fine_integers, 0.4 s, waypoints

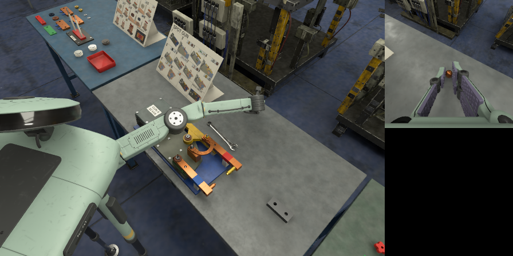R 861 -539 43, 69 0 -73, -1 -100 -1, 14. Base. Camera -110 -480 1005, 60 17 -79, 28 -96 0
86050,-53930,4255,-29129,190,-11602,1435,0,0,0

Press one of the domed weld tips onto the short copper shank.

74261,-52074,8827,-29371,2346,-5815,677,0,10,0
